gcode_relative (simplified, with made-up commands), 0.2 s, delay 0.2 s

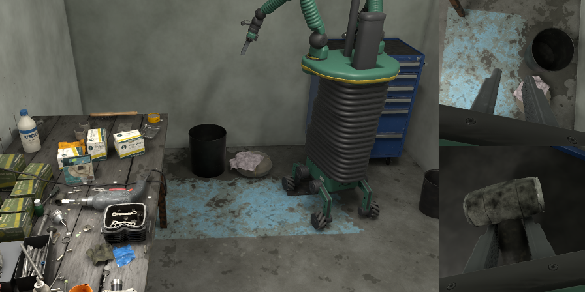R 617 -418 206, 38 17 -91, 41 -91 0, 33. L 332 563 256, 14 35 -93, 92 -39 0, 30. Base. Camera -2153 1517 1048, 83 -27 -49, -30 -95 0

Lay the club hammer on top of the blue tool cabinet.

T1 G91 G1 X-0.3 Y0.2 Z-15.9 A0.0 B0.0 C0.0 S1.0
